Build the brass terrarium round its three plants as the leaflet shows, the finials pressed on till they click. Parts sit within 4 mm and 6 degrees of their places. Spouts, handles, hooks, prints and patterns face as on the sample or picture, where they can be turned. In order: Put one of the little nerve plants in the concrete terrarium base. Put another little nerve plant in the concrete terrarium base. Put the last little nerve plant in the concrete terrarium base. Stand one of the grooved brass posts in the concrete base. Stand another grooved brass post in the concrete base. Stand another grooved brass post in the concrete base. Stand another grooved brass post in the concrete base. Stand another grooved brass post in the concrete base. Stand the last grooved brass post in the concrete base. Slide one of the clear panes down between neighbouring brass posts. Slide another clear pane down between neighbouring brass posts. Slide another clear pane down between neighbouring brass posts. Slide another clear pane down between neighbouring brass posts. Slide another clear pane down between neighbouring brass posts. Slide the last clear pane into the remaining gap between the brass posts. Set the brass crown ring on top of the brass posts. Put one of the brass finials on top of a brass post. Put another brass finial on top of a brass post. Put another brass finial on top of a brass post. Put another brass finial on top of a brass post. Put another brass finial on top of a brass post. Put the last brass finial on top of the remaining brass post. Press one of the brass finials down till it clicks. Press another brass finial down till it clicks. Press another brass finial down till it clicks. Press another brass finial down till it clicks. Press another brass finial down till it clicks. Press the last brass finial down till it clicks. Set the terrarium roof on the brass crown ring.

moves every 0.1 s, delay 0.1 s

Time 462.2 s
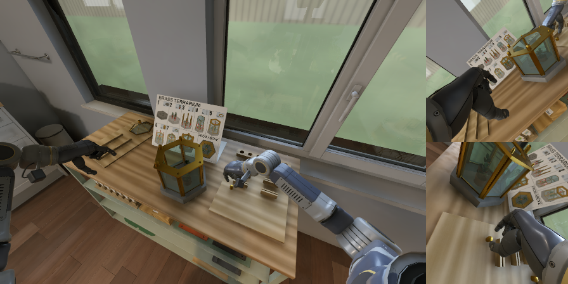C541 R519650348500600500429500570015t515525624i515568625m507543574r490540566l479539560e593613276 L396613345522594526440534428051t515498624i515408625m506456574r490460566l479461560e387608249

R502516499
R501515499
R500509499
hold
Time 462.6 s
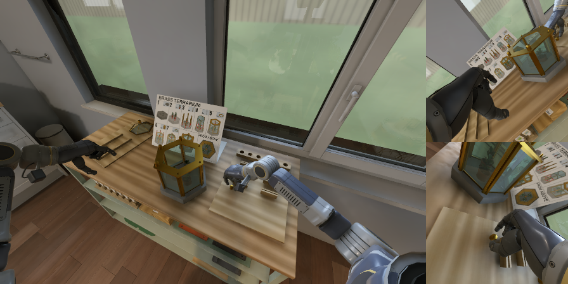C541 R519656348499600500428500569015t515525624i515568625m507543574r490540566l479539560e592615274 L396613345522594526440534428051t515498624i515408625m506456574r490460566l479461560e387608249

R501500499
hold
Rt501503500i500496500
Rt501504500
R500500499t500504500i500495500
Rt500503500i500495500
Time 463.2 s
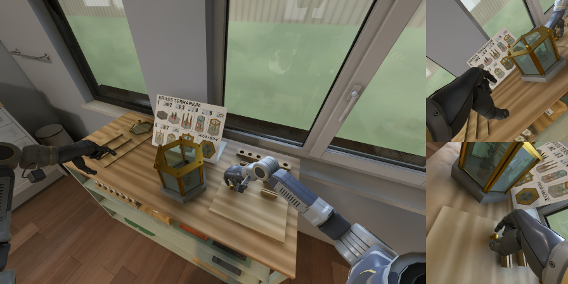C541 R520657348499600500428500569011t515528624i515565625m507543574r490540566l479539560e592615274 L396613345522594526440534428051t515498624i515408625m506456574r490460566l479461560e387608249

Rt500503500i500495500
Rt500503500i501495500
Rt500503500i501495500
Rt500501500i500497499
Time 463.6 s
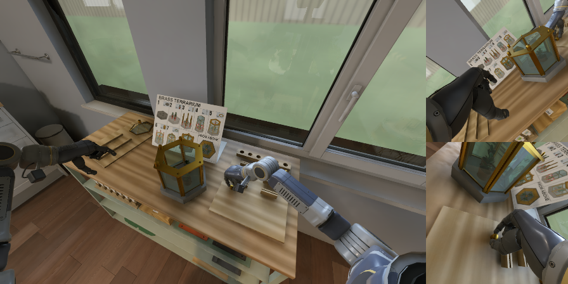C541 R519657348499600500428500569006t515531624i516560626m507543574r490540566l479539560e592615274 L396613345522594526440534428051t515498624i515408625m506456574r490460566l479461560e387608249

Rt501507498i501492497m500500498r500500498l500500498
Rt501513496i502488495m500500497r500500497l501500497
Rt501515495i502487495m500500497
Rm500500497r500500497l501501497
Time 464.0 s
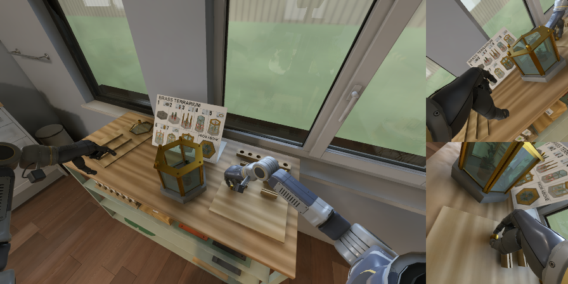C541 R519657348499600500428500569004t515532624i516558625m507543572r490540564l479539557e592615274 L396613345522594526440534428051t515498624i515408625m506456574r490460566l479461560e387608249

R501498499t501512496i502488496m500500497r500500497
R501496499t501511497i502489497m500500497l500500498
R501491499501501500500m500500497r500500497l500500498
R500485499t501510497i501490496m500500497l500500498e504492507
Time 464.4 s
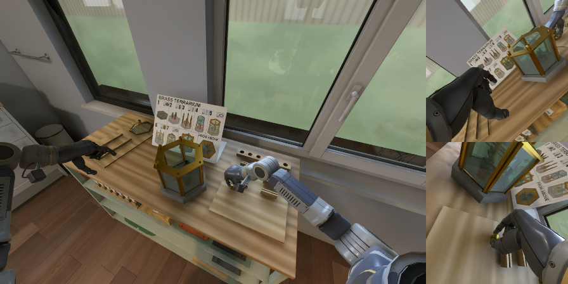C541 R520656348499600500428500570003t515533624i516558625m507544568r490540560l479540555e592615274 L396613345522594526440534428051t515498624i515408625m506456574r490460566l479461560e387608249

R499476499i501490496m500500497r500501497l500501498e505488511
R498468499t501509498m500500497l500501498
R496461498i501491497m500500497
R491455497m500501498r499501499l500501499
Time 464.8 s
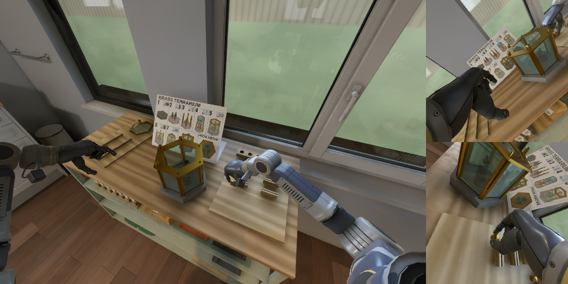C541 R519646348499600501429499570004t515532624i516558625m507544565r491541558l479540552e594611277 L396613345522594526440534428051t515498624i515408625m506456574r490460566l479461560e387608249

R484452495
R477452493e493474530
R470455492m500501499r500501499e487472533
R465459491e479472534
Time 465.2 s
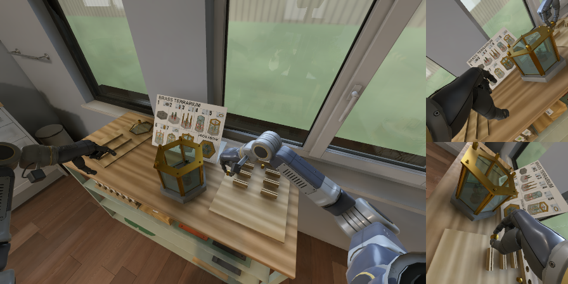C541 R511624346500600501429499570004t515532624i516558625m507545563r490542557l478541551e591599291 L396613345522594526440534428051t515498624i515408625m506456574r490460566l479461560e387608249

R460464489
R456468489500501500500
R454473488
R453477488
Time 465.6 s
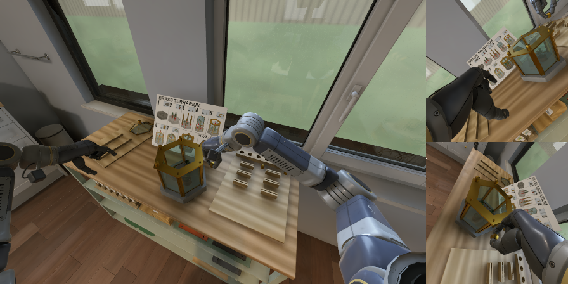C541 R495610342500600500429500570005t515532624i516558625m507546562r490542556l478541551e582591301 L396613345522594526440534428051t515498624i515408625m506456574r490460566l479461560e387608249

R453482488e462481520
R456488488e461481516
R464500490500501500500
R474511493
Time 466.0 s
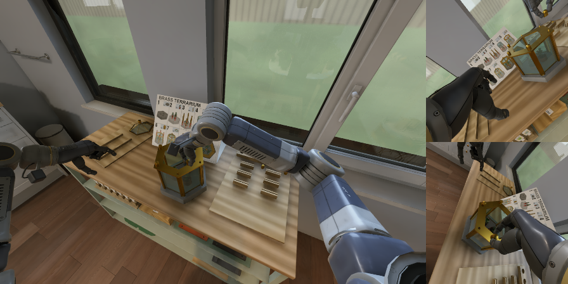C541 R472602337500600500429500571005t515532624i516558625m507546562r490542556l478541551e562582311 L396613345522594526440534428051t515498624i515408625m506456574r490460566l479461560e388608249

R486515495
R497515498
R501510499t502510497i501492498r500501500
R502505499
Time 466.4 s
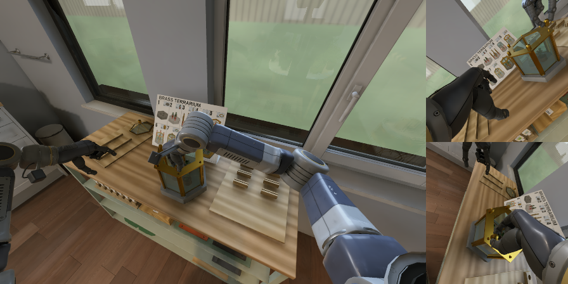C541 R467609335500600500430500571005t515532624i516558625m507546562r490542556l478541551e559585311 L396613345522594526440534428051t515498624i515408625m506456574r490460566l479461560e388608249

hold
R501500499
hold
hold
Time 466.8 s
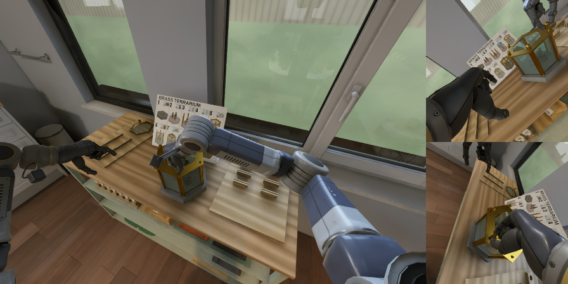C541 R467610335500600500430500571004t516533624i516559626m507546562r490543556l478541551e559586311 L396613345522594526440534428051t515498624i515408625m506456574r490460566l479461560e388608249

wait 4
R501501499
hold
R501502499
R501502499t501508498i502490497
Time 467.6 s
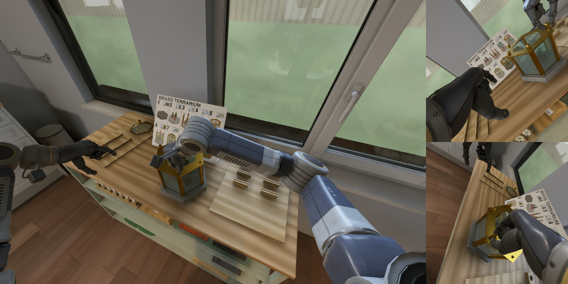C541 R467610335500600500430500571004t516533624i516559626m507546562r490543556l478541551e559586310 L396613345522594526440534428051t515498624i515408625m506456574r490460566l479461560e388608249

R501502499
R501502499
R501503499
R501503499
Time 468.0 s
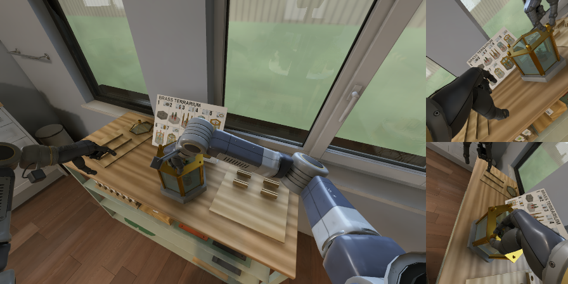C541 R466612335500600500430500571005t516533624i516559626m507546562r490543556l478541551e559587310 L396613345522594526440534428051t515498624i515408625m506456574r490460566l479461560e388608249

R501503499
R501503499
R501502499
R501501499
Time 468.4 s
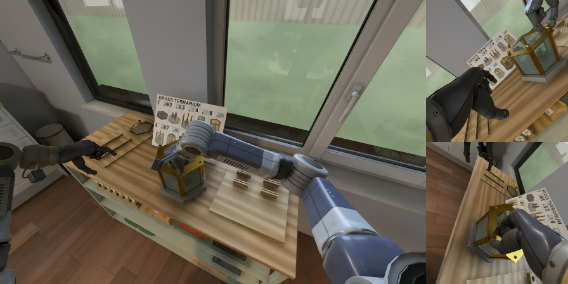C541 R466613335500600500430500571005t516533624i516559626m507546562r490543556l478541551e559588310 L396613345522594526440534428051t515498624i515408625m506456574r490460566l479461560e388608249

hold
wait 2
Rt500504499i500495499
R501499499t500499500i500499500
R501498499t500498500i500501500
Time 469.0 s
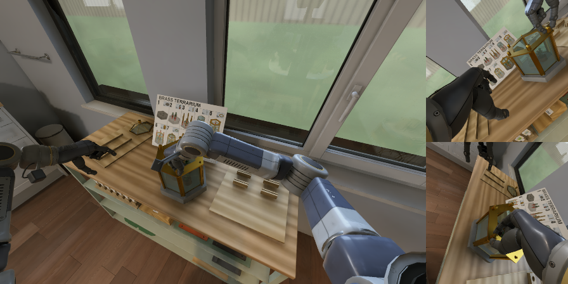C541 R466613335500600500430500571005t516532624i516559626m507545562r490543556l478541551e559588310 L396613345522594526440534428051t515498624i515408625m506456574r490460566l479461560e388608249

R501496499t500498500i500503500
R501491499t500497500i500504500
R502486499t500494500i499508500m500500502r500499502l500499501e500490503
R505480500t500496500m500497504r500500504l500499504e502487504
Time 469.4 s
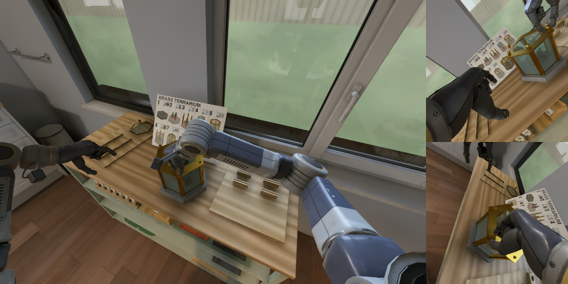C541 R466611335500600500430500571010t516529624i516563626m507545562r490543556l478541551e559586311 L396613345522594526440534428051t515498624i515408625m506456574r490460566l479461560e388608249

R510477503500499500500m500498508r500499504l500499503e505488503
R523483509500497500500m499500506l501499505e517495499
R536492515500496500500m499500505r500497504l501499504e529502494
R545502518500495501500i500500499m500500505r500498504l501499504e536510488
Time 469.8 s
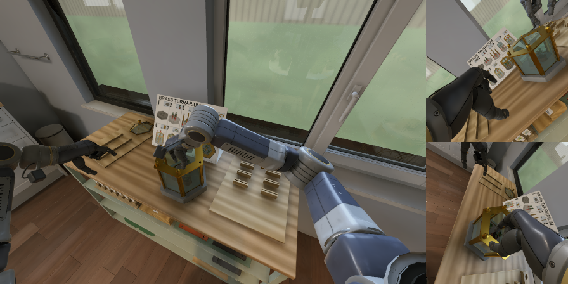C541 R474603338500600500428500569016t515525624i515569626m506544570r490542561l478540556e567583310 L396613345522594526440534428051t515498624i515408625m506456574r490460566l479461560e388608249

R548508520500495501500m500499503r500499504l500500502
R549513520500495500500m500500502l500500501
R548516520500495500500r500500502l500500501
R548517521500495500500m500501501e527513481
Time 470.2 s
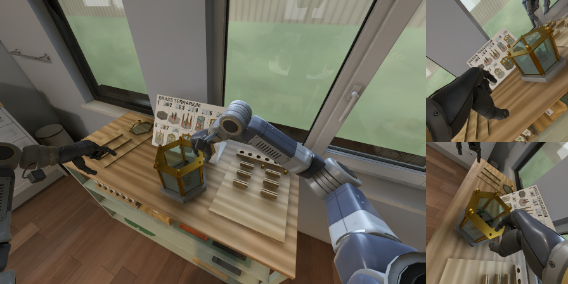C541 R491607346499600500423499564015t515525624i515569625m506543573r490540565l479539559e578588304 L396613345522594526440534428051t515498624i515408625m506456574r490460566l479461560e387608249

R548518521500495499500e524510482
R548519520500494499500e520510483
R548520520500494500500e516510484
R548520520500495500500e513508486
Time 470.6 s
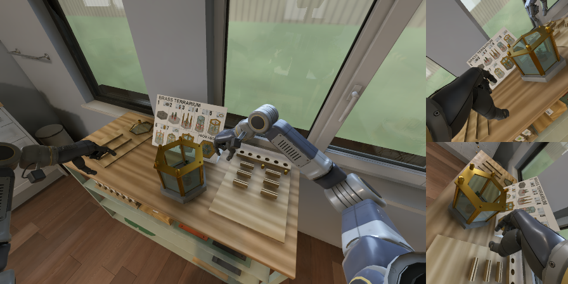C541 R512615355500600500418500558016t515525624i515569625m506544574r490540566l479539560e589594296 L396613345522594526440534428051t515498624i515408625m506456574r490460566l479461560e387608249

R547521520500495500500e510506488
R546522519500495500500e507503492
R546522519501495500500
R545524519501495500500
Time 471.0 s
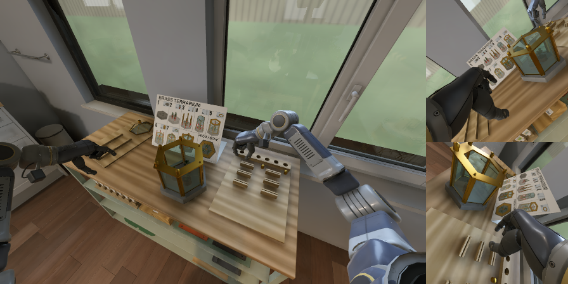C541 R532624364499600499414500552016t515525624i515569625m506544574r490540566l479539560e593597290 L396613345522594526440534428051t515498624i515408625m506456574r490460566l479461560e387608249

R545526519500495499500
R542526518500495499500
R537526516501495500500
R530526513501496500500
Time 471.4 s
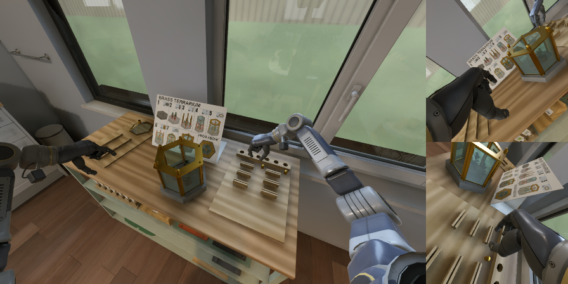C541 R553637374499600499410500544016t515525624i515569625m506544574r490540566l479539560e592597291 L396613345522594526440534428051t515498624i515408625m506456574r490460566l479461560e387608249

R524525509
R515520505500499499500
R508516502500499499500
R503509501
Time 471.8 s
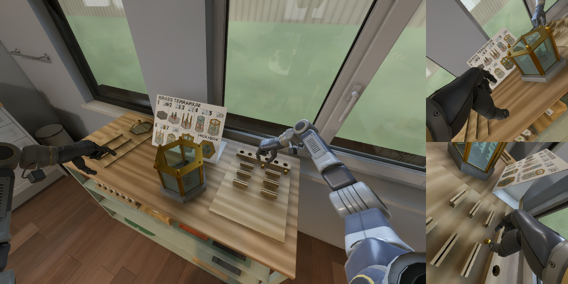C541 R562646377499600499409500541016t515525624i515569625m506544574r490540566l479539560e590596294 L396613345522594526440534428051t515498624i515408625m506456574r490460566l479461560e387608249

R501505500
hold
hold
hold
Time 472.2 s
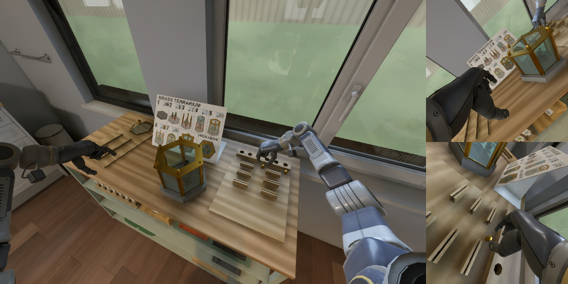C541 R563649378500600500409500541016t515525624i515569625m506544574r490540566l479539560e588596294 L396613345522594526440534428051t515498624i515408625m506456574r490460566l479461560e387608249

R501506497
R501513496501500500500
R501516497e498503499
R500515498
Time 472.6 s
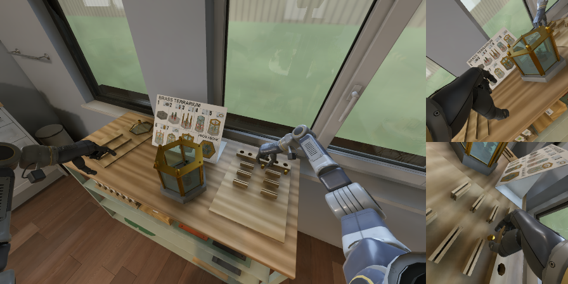C541 R563653378500600500409500541016t515525624i515569625m506544574r490540566l479539560e588598294 L396613345522594526440534428051t515498624i515408625m506456574r490460566l479461560e387608249

R500509499
hold
hold
hold
hold
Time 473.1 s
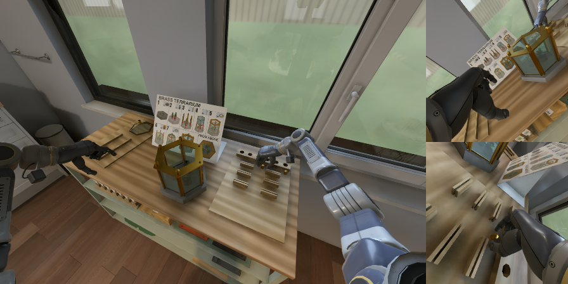C541 R563657378500600500409500541016t515525624i515569625m506544574r490540566l479539560e587599294 L396613345522594526440534428051t515498624i515408625m506456574r490460566l479461560e387608249

Rt500503500i500497500
Rt500504500
Rt500504500i500496500
Rt500504500i500496500
Ri500496500
Rt499503500i500496500
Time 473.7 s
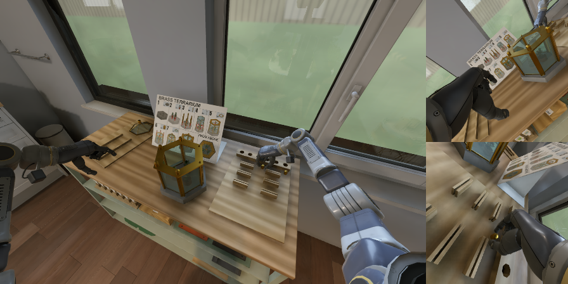C541 R563657378500600500409500541009t516530624i515565625m506544574r490540566l479539560e587599294 L396613345522594526440534428051t515498624i515408625m506456574r490460566l479461560e387608249

Rt499503500i500496500
Rt499504500i500496500
Rt500502499i500498499
Rt501508497i501492497m500500498r500500498l500500498
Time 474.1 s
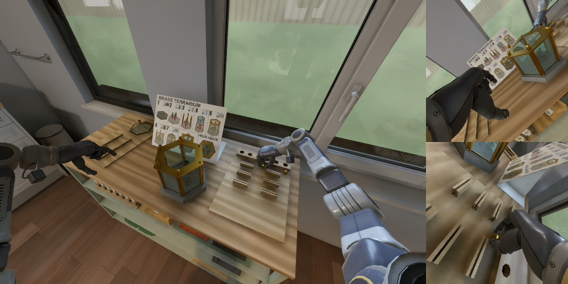C541 R563657378500600500409500541005t515532625i515561626m506544574r490540566l479539560e587599294 L396613345522594526440534428051t515498624i515408625m506456574r490460566l479461560e387608249

Rt502514495i502486495m500500497r500500497l501500497
R500498498i502488496m500500497r500500497
R500496498t502511497m500500497r500500497l501501497
R500491499t502510497i502490497m500500497r500500497
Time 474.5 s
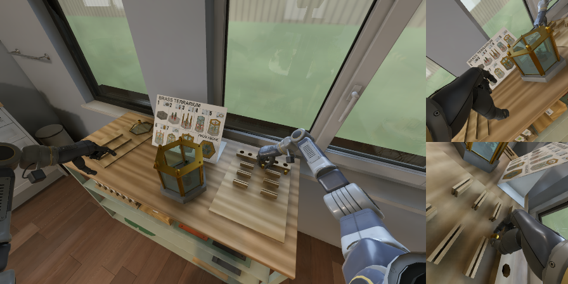C541 R563656377500600500409500541003t515534624i516560625m506544572r490540563l479539557e588599293 L396613345522594526440534428051t515498624i515408625m506456574r490460566l479461560e387608249

R500484499i501491497m500500497r500500497l500500498
R496477498t501509497m500500497r500500497l500500498
R489472498i501492497m500500497l500500498
R478469497t501509498m500500497r500501497l500501498
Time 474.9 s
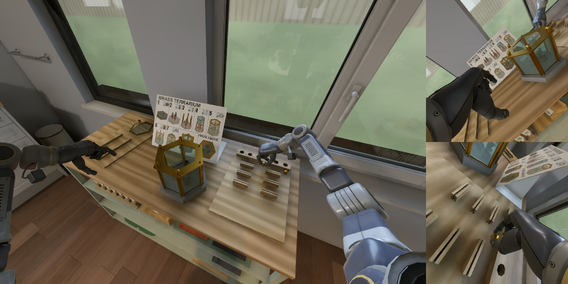C541 R561649377500600501409500541004t515533624i516560625m507544568r490540559l479540554e590597293 L396613345522594526440534428051t515498624i515408625m506456574r490460566l479461560e387608249

R468468497499500500500i501492498m500500497l500501498
R461467497e497490508
R457468496t501508498m500500497r499501499l500501499e496489509
R454469495m500501498l500501499e491491511
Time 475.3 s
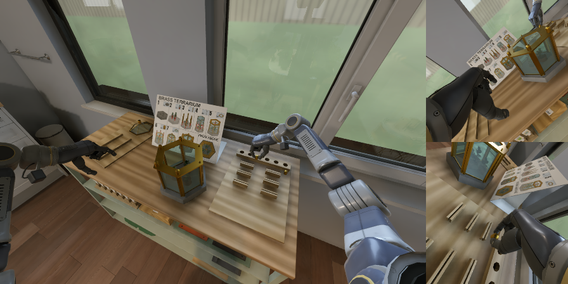C541 R547635377500600500409500541004t515534624i516560625m507544564r491541557l478541552e589594295 L396613345522594526440534428051t515498624i515408625m506456574r490460566l479461560e387608249

R453470496r499501499e488489513
R453471496r500502499
R453472496
R452473496
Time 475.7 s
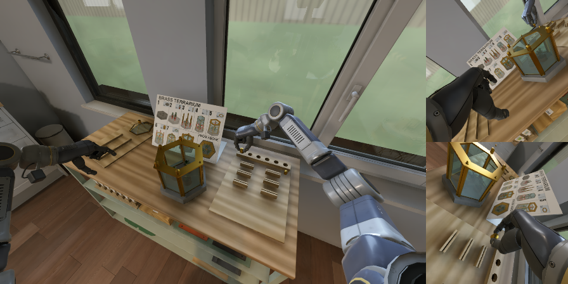C541 R529624375500600500409501541004t515534624i516560625m507545563r490542556l478542551e585590300 L396613345522594526440534428051t515498624i515408625m506456574r490460566l479461560e387608249

R452473495500501501500
R452474495e477483516
R452476496e475481515
R454479496501500500500
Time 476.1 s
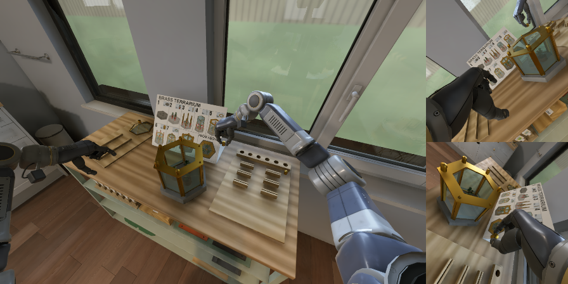C541 R508612374500600499409500542004t515534624i516560625m507545563r490543556l478542551e576584307 L396613345522594526440534428051t515498624i515408625m506456574r490460566l479461560e387608249

R457483496
R463491496
R470499497
R483506498
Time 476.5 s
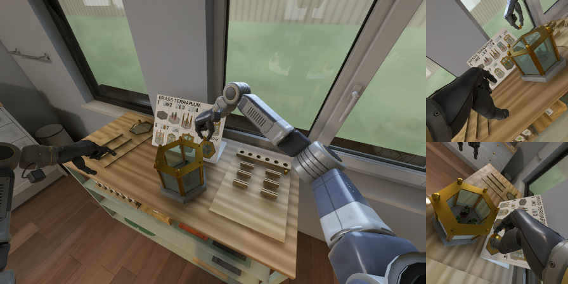C541 R487606373500600500409500542004t515534624i516560625m507545563r490543556l478542551e562578312 L396613345522594526440534428051t515498624i515408625m506456574r490460566l479461560e388608249

R494511498
R500509499
R501504499
hold
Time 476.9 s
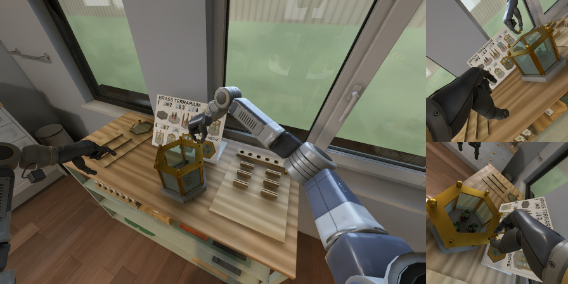C541 R483609373500600500409500542004t515534624i516560625m507545563r490543556l478542551e561580312 L396613344522594526440534428051t515498624i515408625m506456574r490460566l479461560e387608249

hold
R501500499500501500500
hold
hold
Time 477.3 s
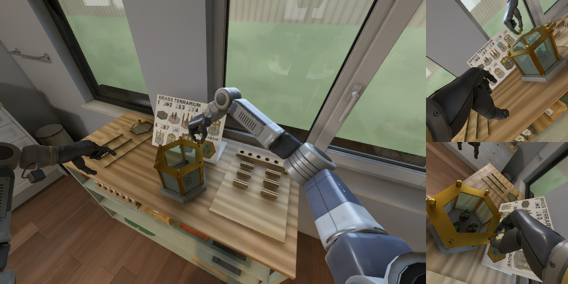C541 R483610373500600500409500543004t515534624i516560625m507545563r490543556l478542551e561580312 L396613345522594526440534428051t515498624i515408625m506456574r490460566l479461560e387608249

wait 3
R502499499
R503500498
R503501498
R502502498
R502502499
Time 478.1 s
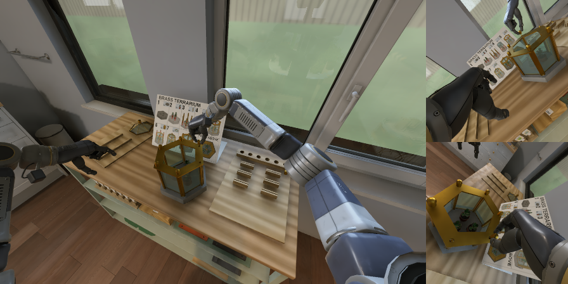C541 R484610372500600500410500543004t515534624i516560625m507545563r490543556l478542551e562580312 L396613345522594526440534428051t515498624i515408625m506456574r490460566l479461560e387608249

R502502499
R501502499
R501503499
R501503499
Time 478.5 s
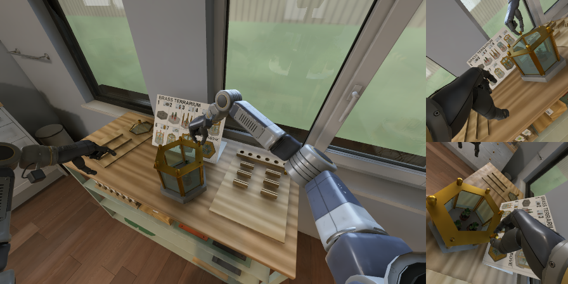C541 R484611372500600500410500543004t515534624i516560625m507545563r490543556l478542551e562581311 L396613345522594526440534428051t515498624i515408625m506456574r490460566l479461560e387608249

R501503499
R501503498
R501503498
R501502499
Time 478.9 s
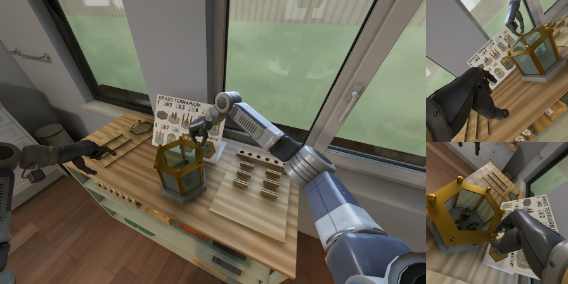C541 R484613372500600500409500543004t515534624i516560625m507545563r490543556l478542551e562582311 L396613345522594526440534428051t515498624i515408625m506456574r490460566l479461560e387608249

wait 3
R502500499t500504499i501496499
R502499499t500499500i500500501
R501498499t500498500i500502500e500496501
R501496499t500497500i499502500
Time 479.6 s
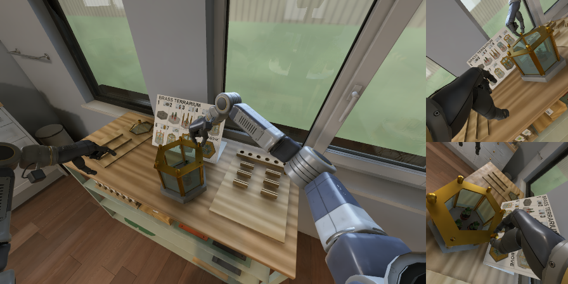C541 R484613372500600500409500542006t515532624i516561626m507545563r490543556l478542551e562582311 L396613345522594526440534428051t515498624i515408625m506456574r490460566l479461560e387608249

R501492499t500497500i499503499
R502486499t500495500i500505500m500500502r500499502l500499501
R505481498i500505500m500498506r500497503l500499503
R511479498t500497500m500499504r500498506l500499503
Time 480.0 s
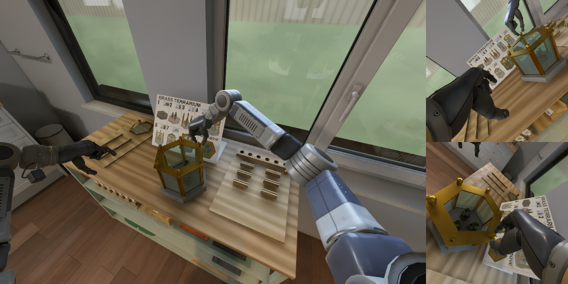C541 R484609372500600500409500543012t515528624i515566625m507545564r490542557l478541552e562579312 L396613344522594526440534428051t515498624i515408625m506456574r490460566l479461560e387608249

R525486498500501500500t500498500m500499507r500499504l501498506
R539497498e527503493
R548507498500502500500m499500505r500500502l500500503e533508489
R551511497500502500500r500500502l500500502
